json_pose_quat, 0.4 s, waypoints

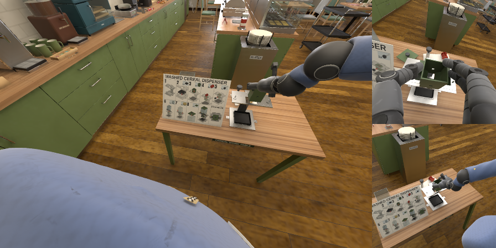R 802 60 300, 76 33 -56, 49 -86 16, 51, tips 0 -36 176, 15 29 176, -15 46 179. Base. Camera 118 40 686, 50 37 -78, 59 -81 -1
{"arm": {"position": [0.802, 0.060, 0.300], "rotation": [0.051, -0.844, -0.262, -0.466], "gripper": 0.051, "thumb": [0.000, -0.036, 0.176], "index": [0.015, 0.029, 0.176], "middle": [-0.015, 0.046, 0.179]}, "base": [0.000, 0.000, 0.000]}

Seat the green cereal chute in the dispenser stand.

{"arm": {"position": [0.807, 0.059, 0.294], "rotation": [0.052, -0.843, -0.261, -0.467], "gripper": 0.036, "thumb": [0.000, -0.026, 0.174], "middle": [-0.015, 0.027, 0.176]}, "base": [0.000, 0.000, 0.001]}
